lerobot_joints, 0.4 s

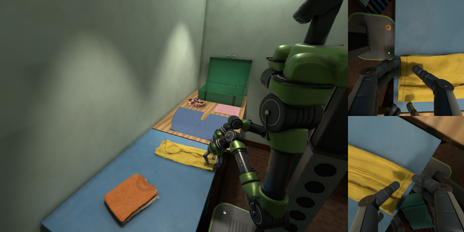R joints -17 -35 141 11 -63 166, 301 -129 51, 6 5 -100, -86 -50 -7, 26, tips 0 -22 145, 12 21 147, -12 21 147. L joints -59 -17 130 -36 -86 -128, 300 1 51, 7 0 -100, 100 -1 7, 26, tips 0 22 145, 12 -21 147, -12 -21 147. Torso joints 579. Base. Camera 210 761 742, 37 -81 -46, -90 -43 2
{"right_j1.pos": -17.1, "right_j2.pos": -35.3, "right_j3.pos": 140.9, "right_j4.pos": 11.0, "right_j5.pos": -62.5, "right_j6.pos": 166.1, "right_grip.pos": 20, "right_thumb_x.pos": 0.0, "right_thumb_y.pos": -21.9, "right_thumb_z.pos": 145.4, "right_index_x.pos": 11.5, "right_index_y.pos": 20.8, "right_index_z.pos": 146.8, "right_middle_x.pos": -11.5, "right_middle_y.pos": 21.1, "right_middle_z.pos": 146.6, "left_j1.pos": -58.6, "left_j2.pos": -17.2, "left_j3.pos": 129.8, "left_j4.pos": -36.3, "left_j5.pos": -86.3, "left_j6.pos": -128.3, "left_grip.pos": 21, "left_thumb_x.pos": 0.0, "left_thumb_y.pos": 22.2, "left_thumb_z.pos": 145.3, "left_index_x.pos": 11.5, "left_index_y.pos": -21.0, "left_index_z.pos": 146.8, "left_middle_x.pos": -11.5, "left_middle_y.pos": -20.7, "left_middle_z.pos": 146.6, "t1.pos": 578.9, "forward.pos": 0.0, "left.pos": 0.0, "turn_left.pos": 0.0}

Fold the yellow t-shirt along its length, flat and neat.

{"right_j1.pos": -17.5, "right_j2.pos": -35.4, "right_j3.pos": 140.5, "right_j4.pos": 9.9, "right_j5.pos": -62.6, "right_j6.pos": 167.0, "right_grip.pos": 21, "right_thumb_x.pos": 0.0, "right_thumb_y.pos": -21.7, "right_thumb_z.pos": 145.1, "right_index_x.pos": 11.5, "right_index_y.pos": 21.2, "right_index_z.pos": 146.9, "right_middle_x.pos": -11.5, "right_middle_y.pos": 21.4, "right_middle_z.pos": 147.0, "left_j1.pos": -58.9, "left_j2.pos": -17.2, "left_j3.pos": 129.1, "left_j4.pos": -36.4, "left_j5.pos": -85.9, "left_j6.pos": -127.7, "left_grip.pos": 21, "left_thumb_x.pos": 0.0, "left_thumb_y.pos": 22.5, "left_thumb_z.pos": 145.3, "left_index_x.pos": 11.5, "left_index_y.pos": -21.4, "left_index_z.pos": 146.9, "left_middle_x.pos": -11.5, "left_middle_y.pos": -21.1, "left_middle_z.pos": 146.7, "t1.pos": 578.9, "forward.pos": 0.0, "left.pos": 0.0, "turn_left.pos": 0.0}
